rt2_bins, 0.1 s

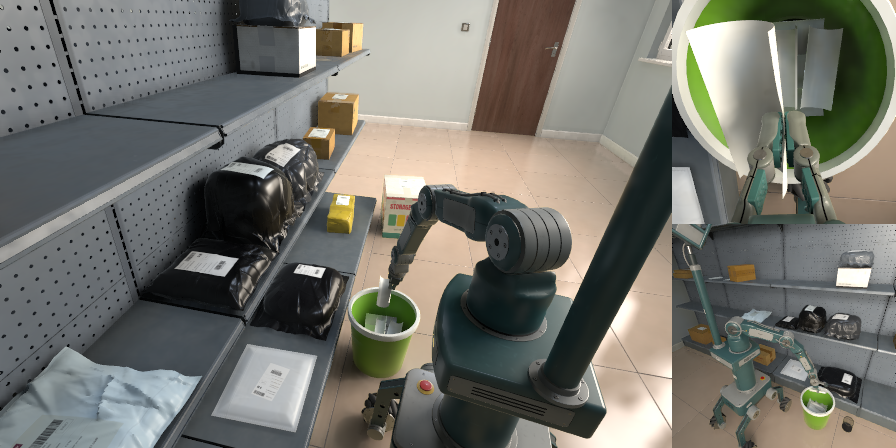R 319 -521 416, 14 -24 -96, -98 -16 -10, 1. Base. Camera 166 660 1356, 28 -82 -49, -94 -34 3

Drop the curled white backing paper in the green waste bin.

0 128 126 114 124 126 129 255 128 128 128
